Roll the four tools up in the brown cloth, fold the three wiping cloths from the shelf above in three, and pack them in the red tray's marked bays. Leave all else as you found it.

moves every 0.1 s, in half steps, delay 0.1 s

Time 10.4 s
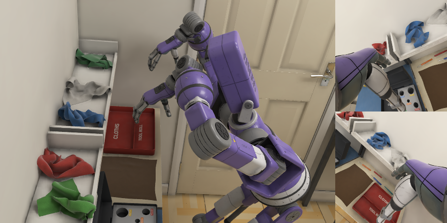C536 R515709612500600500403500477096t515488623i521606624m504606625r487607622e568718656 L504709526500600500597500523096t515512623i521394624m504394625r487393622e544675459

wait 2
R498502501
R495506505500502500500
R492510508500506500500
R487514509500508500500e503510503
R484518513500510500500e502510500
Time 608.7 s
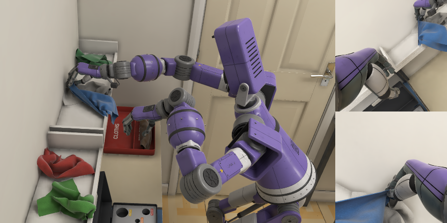C536 R420728595433574498426433499000t513544624i521549625m502548626r487546622e536719631 L492723521479598503597521485038t515480624i521427625m504427625r487427622e541706445

hold
hold
hold
hold
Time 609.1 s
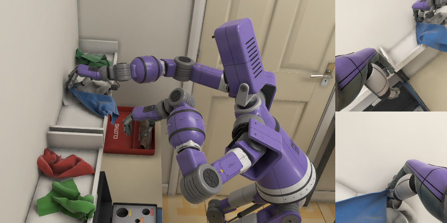C536 R420729593433574498426433499000t513544624i521549625m502548626r487546622e536719630 L492723521479598503597521486038t515480624i521427625m504427625r487427622e541706445

hold
hold
hold
hold
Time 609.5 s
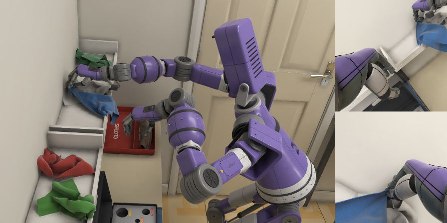C536 R420729592433574498426433498000t513544624i521549625m502548626r487546622e536719630 L492723521479598503597521486038t515480624i521427625m504427625r487427622e541706445

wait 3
R504490493
R510478484500502498500
R518464471
R523456465
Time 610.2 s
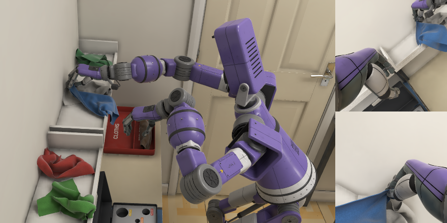C536 R421727591433574499426433499000t513544624i521549625m502549626r487546622e536718630 L492723521480598503597521486038t515480624i521427625m504427625r487427622e541706445

R529448460
R532442457e500464492
R534444455e500460492
R537444454
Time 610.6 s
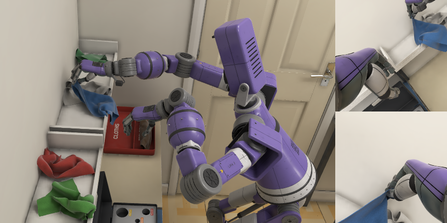C536 R426717583433575499425433499000t513544624i521549625m502549626r487546622e536713629 L492723521480598503597521486038t515480624i521427625m504427625r487427622e541706445

R545450454500500498500
R553450456
R557460461500500498500
R562462460501500496500
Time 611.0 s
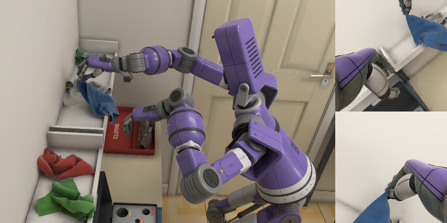C536 R435706574434575499425434499000t513544624i521549625m502549626r487546622e537706627 L492723521479598503597521486038t515480624i521427625m504427625r487427622e541706445

R561466462e507470498
R562466460e509468498
R554470466500500498500e507472496
R544476472e506474493
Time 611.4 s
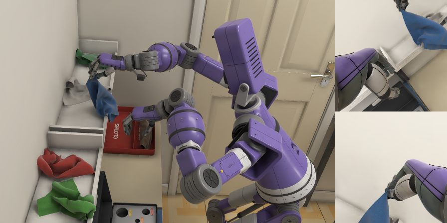C536 R448699566435576499424435499000t513544624i521549625m502549626r487546622e538701627 L492723521480598503597521486038t515480624i521427625m504427625r487427622e541706445

R535480478499500496500e504482493
R524486486e501488494
R513494491
hold
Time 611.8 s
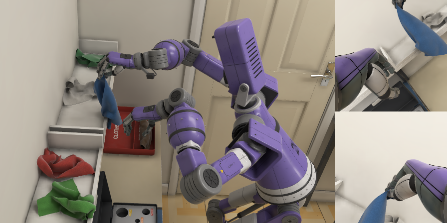C536 R455695561436577499423436499000t513544624i521549625m502549626r487546622e539697626 L492723521480598503597521486038t515480624i521427625m504427625r487427622e541706445

R500502500
hold
hold
hold
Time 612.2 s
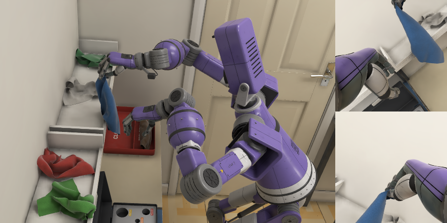C536 R456694561436577499423436499000t513544624i521549625m502549626r487546622e539697626 L492723521480598503597521486038t515480624i521427625m504427625r487427622e541706445

hold
hold
R500496500
R500492500
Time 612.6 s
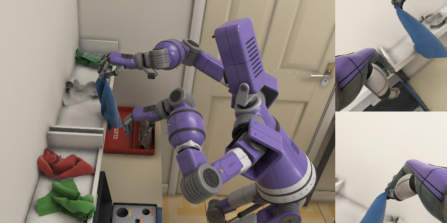C536 R456694561436577499423436499000t513544624i521549625m502549626r487546622e539697626 L492723521479598503597521486038t515480624i521427625m504427625r487427622e541706445

R502488499
R502488499
R502488500
R502490500
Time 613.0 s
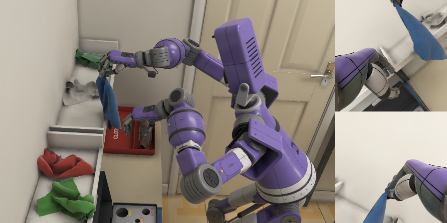C536 R456692561436577499423436499000t513544624i521549625m502549626r487546622e539696626 L492723521479598503597521486038t515480624i521427625m504427625r487427622e541706445

R502488500
R502488499
R502488499
R500490500
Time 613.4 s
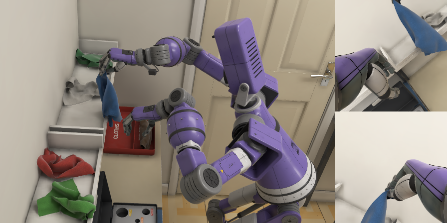C536 R457690561436577499423436499000t513544624i521549625m502549626r487546622e539695625 L492723521479598503597521486038t515480624i521427625m504427625r487427622e541706445

R500488502
R502488500
R502488500
R502488499
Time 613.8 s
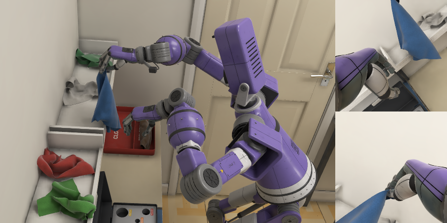C536 R457688561436577499423436499000t513544624i521549625m502549626r487546622e539693625 L492723521479598503597521486038t515480624i521427625m504427625r487427622e541706445

R502488500500500502500
R502488500
R502488500
R502488500
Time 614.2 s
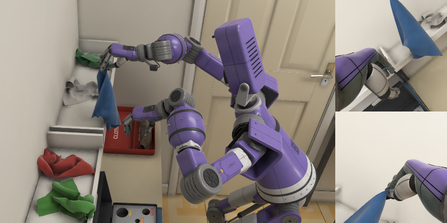C536 R457685561436577499423436499000t513544624i521549625m502549626r487546622e540693624 L492723521479598503597521486038t515480624i521427625m504427625r487427622e541706445

R500490500
R500490500
R502488499
R502488499
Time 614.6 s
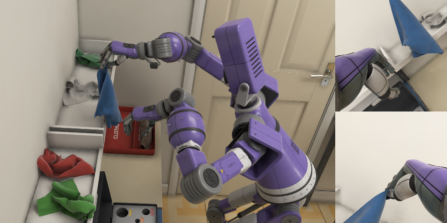C536 R457683561436577499423436499000t513544624i521549625m502549626r487546622e540692624 L492723521479598503597521486038t515480624i521427625m504427625r487427622e541706445

R502488499
R502488500e505488497
R502488500
R502488500
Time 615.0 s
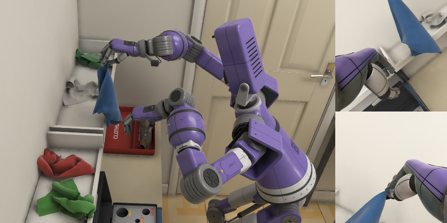C536 R458681560436577499423436499000t513544624i521549625m502549626r487546622e541690623 L492723521480598503597521486038t515480624i521427625m504427625r487427622e541706445

R502490499
R500490500
R500488500
R502488500
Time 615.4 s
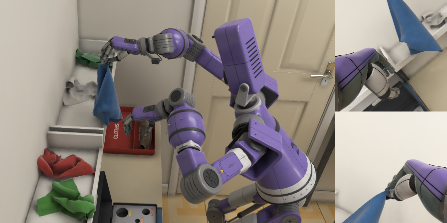C536 R458679561436577499423436499000t513544624i521549625m502549626r487546622e541689622 L492723521479598503597521486038t515480624i521427625m504427625r487427622e541706445

R502488499
R502488499
R502488500
R502488500
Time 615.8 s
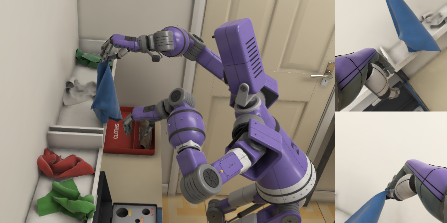C536 R458676560436577499423436499000t513544624i521549625m502549626r487546622e541687622 L492723521479598503597521486038t515480624i521427625m504427625r487427622e541706445

hold
R500496500
hold
hold
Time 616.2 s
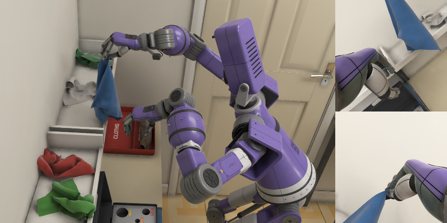C536 R459674560436577499423436499000t513544624i521549625m502549626r487546622e542687621 L492723521479598503597521486038t515480624i521427625m504427625r487427622e541706445

hold
hold
hold
hold
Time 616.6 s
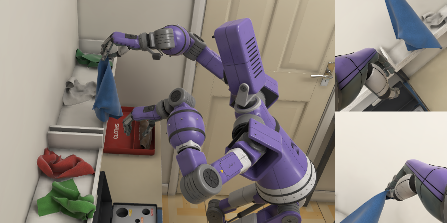C536 R459674560436577499424436499000t513544624i521549625m502549626r487546622e542687621 L492723521479598503597521486038t515480624i521427625m504427625r487427622e541706445

hold
hold
hold
hold
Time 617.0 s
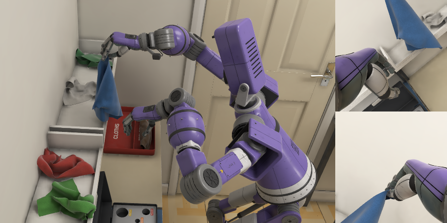C536 R459674560436577499424436499000t513544624i521549625m502549626r487546622e542687621 L492723521479598503597521486038t515480624i521427625m504427625r487427622e541706445

hold
hold
hold
hold
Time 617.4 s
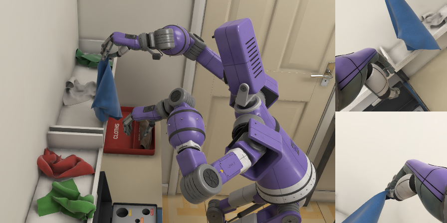C536 R459674560436577499423436499000t513544624i521549625m502549626r487546622e542687621 L492723521479598503597521486038t515480624i521427625m504427625r487427622e541706445

hold
hold
hold
hold
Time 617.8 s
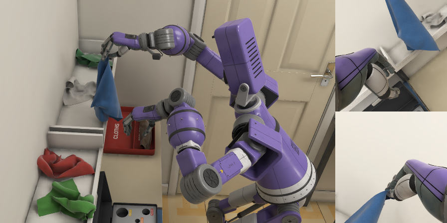C536 R459674560436577499423436499000t513544624i521549625m502549626r487546622e542687621 L492723521479598503597521486038t515480624i521427625m504427625r487427622e541706445

hold
hold
hold
hold
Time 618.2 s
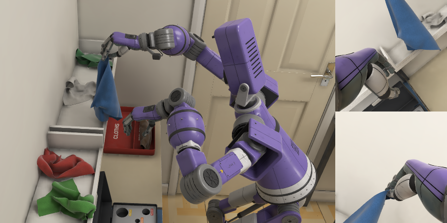C536 R459674560436577499424436499000t513544624i521549625m502549626r487546622e542687621 L492723521479598503597521486038t515480624i521427625m504427625r487427622e541706445

hold
hold
hold
hold
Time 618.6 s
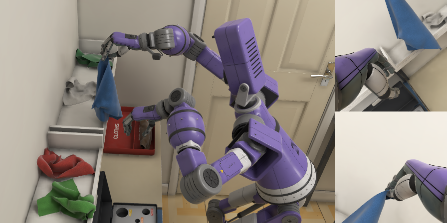C536 R459674560436577499424436499000t513544624i521549625m502549626r487546622e542687621 L492723521479598503597521486038t515480624i521427625m504427625r487427622e541706445

hold
hold
hold
hold
R505492503 L500506500502500499500
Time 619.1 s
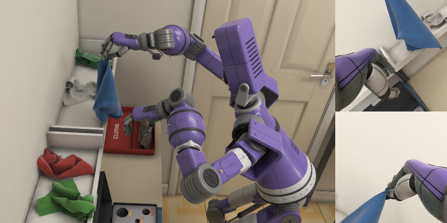C536 R459674560436577499424436499000t513544624i521549625m502549626r487546622e542687621 L492723521479598503597521486038t515480624i521427625m504427625r487427622e541706445

R511482507500498498500 L500514502507500498500
R517468513 L499522504511500497500
R522460518501500496500 L497528503514500495500
R531456522500500494500 L497534503516500494500
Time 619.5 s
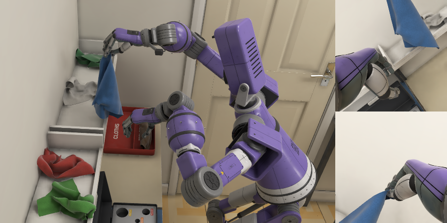C536 R461670562436577499423436498000t513544624i521549625m502549626r487546622e543685622 L492726521481598509597520487038t515480624i521427625m504427625r487427622e542708444

R537462524501500490500e522472512 L497538503518500494500
R543474527501500490500e522476518 L497538503518498494500
R546486528501500488500e521484524 L497538505518498494500
R548496529499500487500e518490525 L497540505518500492500
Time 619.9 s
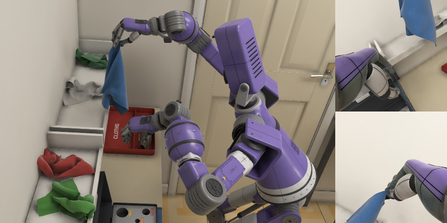C536 R469664567441581499419441498000t513544624i521549625m502549626r487546622e547680624 L491734522486597520598517490038t515480624i521427625m504427625r487427622e545712441

R549502527500500485500 L497538505518500492500
R547506525502500486500 L497538505518500494500
R547506526502500486500 L497538505520498495500
R544512528500500485500 L499540506520498495500
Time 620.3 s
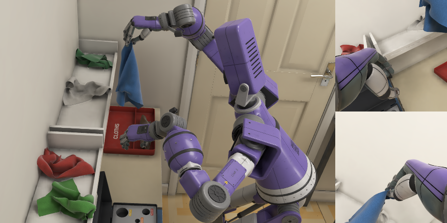C536 R479664573449586499414449497000t513544624i521549625m502549626r487546622e550679630 L491742524490594533599513491038t515480624i521427625m504427625r487427622e548717438

R543518527500500485500 L499538506520500495500
R533532525502500486500 L498538508518500494500
R524542521501500488500 L498536510520498495500
R512554518501500490500 L499536512519498497500
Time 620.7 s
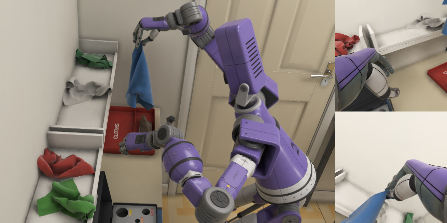C536 R488669578457590499410457497000t513544624i521549625m502549626r487546622e553680636 L491749526494589545599510494038t515480624i521427625m504427625r487427622e552720436

R506560516501502490500e503522528 L501536513519498497500
R501562513500502492500 L501536513519500497500
R499564512500500492500 L500536515521500497500
R497564512500500492500 L500534515519498497500
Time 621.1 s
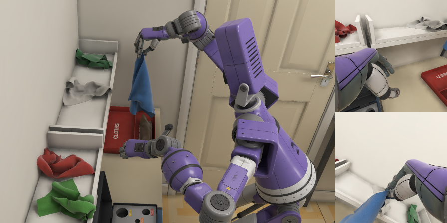C536 R489681581462593499407462498000t513544624i521549625m502549626r487546622e553685642 L491756529495582557600509496038t515480624i521427625m504427625r487427622e554723435

R495564511502500492500 L500536515519498497500
R497564512501500494500 L500536515519498497500
R498562510500500494500 L498534514519498499500
R498562510500500492500 L500534515519498497500
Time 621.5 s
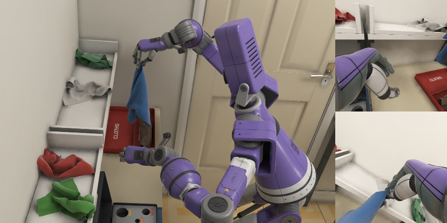C536 R489695583467594500406467498000t513544624i521549625m502549626r487546622e553692646 L491763533497573568600506498038t515480624i521427625m504427625r487427622e555726435

R497562512500500492500e503528519 L500536515521498497500
R497562512500500494500e505528520 L500536515521498497500
R497564512500500494500e505530520 L500536516519498497500
R498566510502500492500 L502536517519498497500
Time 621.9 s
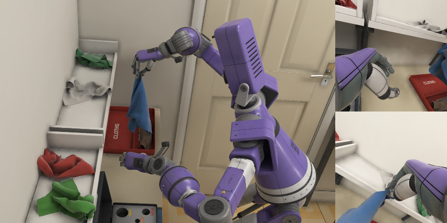C536 R488708586471596499404471498000t513544624i521549625m502549626r487546622e553699650 L491770536497563578600504500038t515480624i521427625m504427625r487427622e555729435

R497564512502500492500 L500536515519498497500
R497564512500500494500 L500538515519500497500
R497562512500500494500 L500534515519500497500
R498554510501500494500 L500530515517498498500e498534508
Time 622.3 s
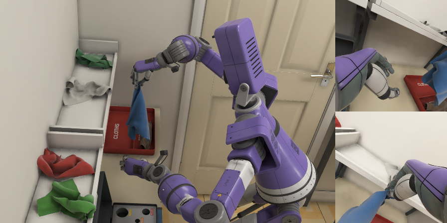C536 R488721588476597499403476498000t513544624i521549625m502549626r487546622e554706653 L491777540498552586600502501038t515480624i521427625m504427625r487427622e554735436

R498544508501500494500 L501526511515498498500
R500534506 L500520508511498499500
R501524504 L501514504509498498500
R500512502
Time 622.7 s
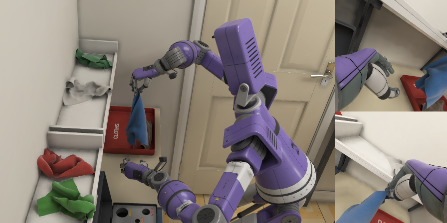C536 R488729589479598500402479497000t513544624i521549625m502549626r487546622e554711655 L491782542498543590600500502038t515480624i521427625m504427625r487427622e554742438

L500502500
R500502500
hold
hold
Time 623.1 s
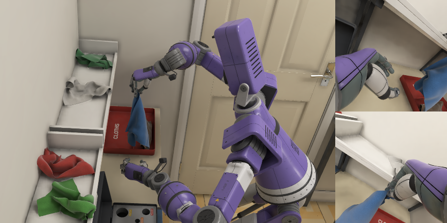C536 R488731590479598500402479497000t513544624i521549625m502549626r487546622e554712655 L491782542498542591600500502038t515480624i521427625m504427625r487427622e554743438

hold
hold
hold
hold
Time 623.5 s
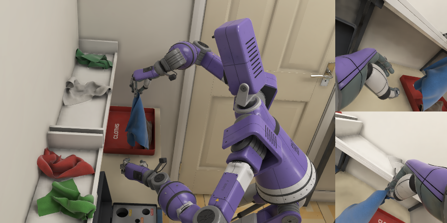C536 R488731590479598500402479497000t513544624i521549625m502549626r487546622e554712655 L491782542498542591600500503038t515480624i521427625m504427625r487427622e554743438

hold
hold
hold
hold
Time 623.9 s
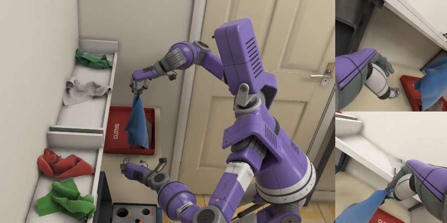C536 R488731590479598500402479497000t513544624i521549625m502549626r487546622e554712655 L491782542498542591600500503038t515480624i521427625m504427625r487427622e554743438

hold
hold
hold
hold
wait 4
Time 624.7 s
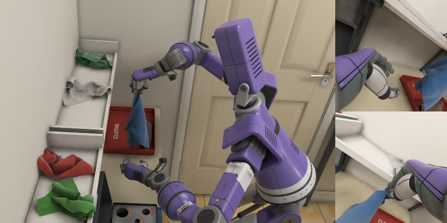C536 R488731590479598500402479497000t513544624i521549625m502549626r487546622e554712655 L491782542498542591600500503038t515480624i521427625m504427625r487427622e554743438

hold
hold
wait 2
R500500500500496500500e507496504 L499500504500502500500
R498500500500490500500 L499498506
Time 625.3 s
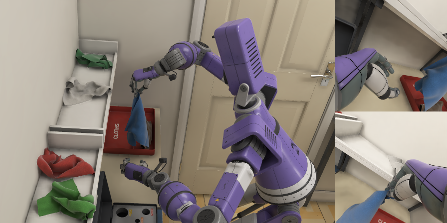C536 R488731590479598500402479497000t513544624i521549625m502549626r487546622e554712655 L491782542498542591600500503038t515480624i521427625m504427625r487427622e554743438

R498498501500482500500 L498496510500502500500
R498500501498478500500 L495496511500502500500
R498500501498474500500 L495494513500504500500
R498500501500470500500 L495492513
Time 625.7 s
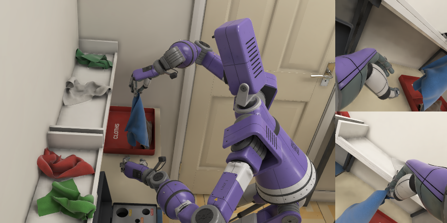C536 R488731590479598497403479487000t513544624i521549625m502549626r487546622e556712657 L491781544499542591600500501038t515480624i521427625m504427625r487427622e552743439

R498498501500468500500 L495492513500504500500
R498500500500468500500 L495492513500504502500
R498500501500468500500 L494494515500504500500
R498500501500470500500 L494494515500504500500
